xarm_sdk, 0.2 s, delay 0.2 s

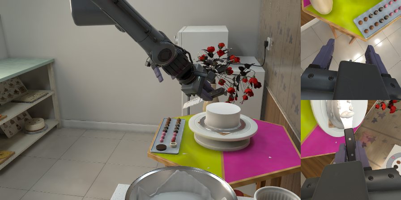R 391 -357 245, 63 42 -65, 34 61 72, 22. L 299 111 183, 32 -53 -78, -85 -52 0, 70. Base. Camera 150 -1261 553, 4 94 -33, 100 -5 -3
right.set_servo_cartesian([391.1, -356.6, 244.9, 132.4, 14.1, 136.2])
right.set_gripper_position(197)
left.set_servo_cartesian([298.7, 110.8, 183.3, -179.9, -38.3, -58.7])
left.set_gripper_position(637)
base.move(0.0, 0.0, 0.0)

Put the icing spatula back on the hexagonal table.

right.set_servo_cartesian([394.3, -367.3, 220.1, 136.9, -5.7, 112.8])
right.set_gripper_position(108)
left.set_servo_cartesian([299.2, 110.1, 183.1, -179.9, -38.3, -58.7])
base.move(-0.2, 0.0, 0.0)
